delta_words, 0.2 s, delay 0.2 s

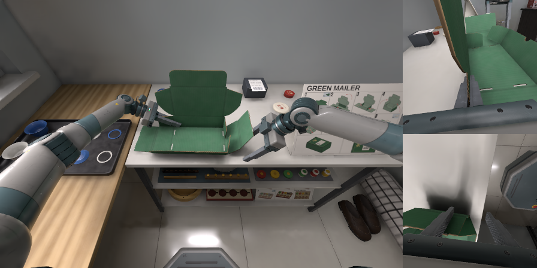R 184 562 412, -46 88 13, -10 9 -99, 88. L -115 601 591, 89 46 -2, -2 0 -100, 2. Base. Head 0 49. Camera 624, 0 75 66, 100 0 0

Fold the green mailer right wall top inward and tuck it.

R left 59 up 22 tipaway 9 cw 15 tipright 19 close 1 L right 3 down 10 ccw 1 close 2 B500500500 E501500
